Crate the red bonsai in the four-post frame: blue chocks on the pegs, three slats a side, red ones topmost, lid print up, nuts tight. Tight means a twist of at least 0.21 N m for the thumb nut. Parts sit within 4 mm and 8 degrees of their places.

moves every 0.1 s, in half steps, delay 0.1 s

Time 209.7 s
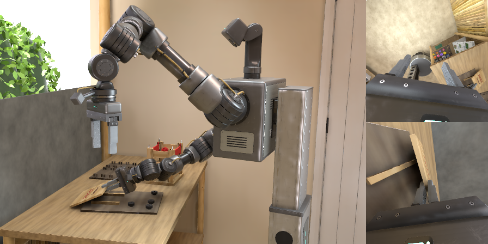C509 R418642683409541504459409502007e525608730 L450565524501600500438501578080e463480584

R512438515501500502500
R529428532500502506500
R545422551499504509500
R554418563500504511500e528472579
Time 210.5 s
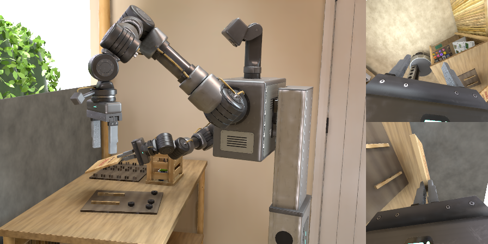C509 R435610702406532508468405503007e535598756 L450565524501600500438501578080e463480584

R568444579501506513500
R573458586501506513500
R576470589503506514500e577492556
R577482591503506514500e588496552
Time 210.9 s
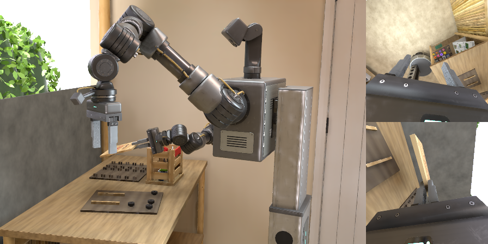C509 R448602716404526511474403503007e543595766 L450565524501600500438501578080e463479584

R577490591503508514500e596496549
R577496591501508515500e601488547
R579498590503508514500
R579498590503506514500
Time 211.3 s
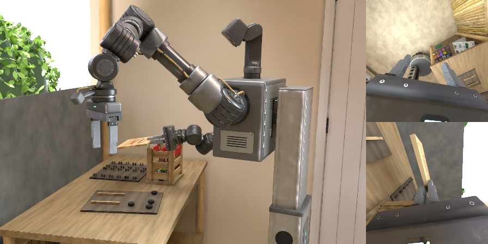C509 R463600734403516516484401503007e562593777 L450565524501600500438500578080e463479584

R579498590502506512500
R579498590502506512500
R576500587502506512500e594450528
R575504585503506514500e586448523
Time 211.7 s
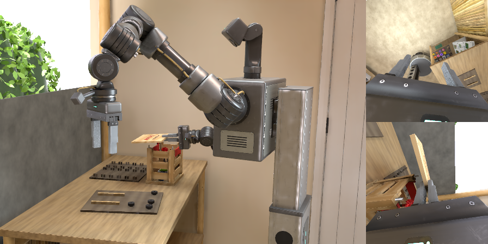C509 R479600753402508520492400501007e585585785 L450565524501600500438501578080e463479584

R570510578502506512500
R552522557503504507500
R529532532501504504500
R509526512501502502500
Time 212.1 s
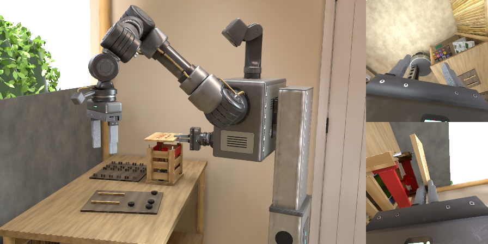C509 R492604767403501523499400500007e600577788 L450565524501600500438500578080e463480584

R501512502
hold
hold
R502498499501500502500
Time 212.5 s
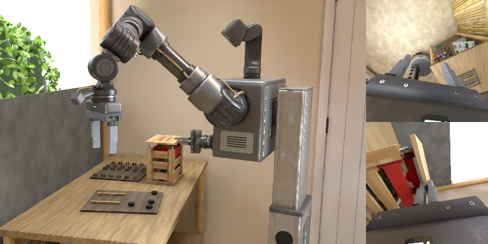C509 R492605767403501523499400500007e600578788 L450565524501600500438501578080e463480584

hold
hold
R502508499
R504518500499500503500
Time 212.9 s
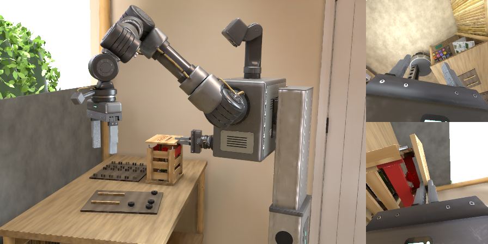C509 R493605767403500524500400499007e600578787 L450565524501600500438501578080e463480584

R504520500
R503518501
hold
R500504500
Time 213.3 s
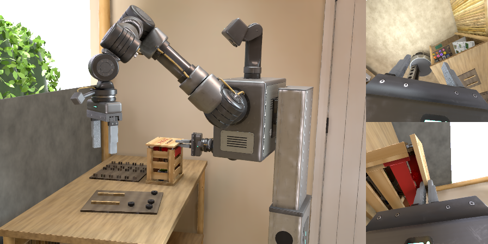C509 R493609767403499523501400500007e600580787 L450565524501600500438501578080e463480584

hold
hold
R502508499
R502516499
R500516500
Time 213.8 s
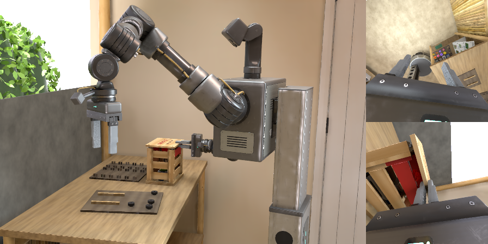C509 R493611767403499523501400500007e600580786 L450565524501600500438501578080e463480584

hold
hold
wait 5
R500498500500500500510
R500498500500500500507
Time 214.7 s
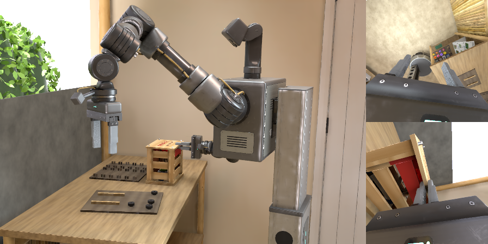C509 R493612767403500524500400500007e600582786 L450565524501600500438501578080e463480584

R500498500
R504502500
R520502497
R539498490
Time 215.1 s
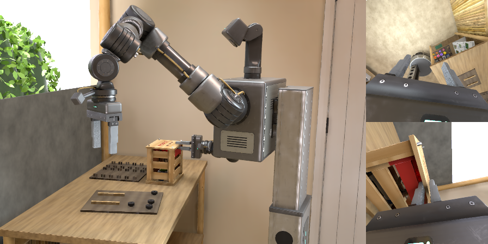C509 R493612767403499523501400500014e600581786 L450565524501600500438500578080e463480584

R546488480499496496500
R538472477499492492522
R511448468496486484500
R487430460495478476500
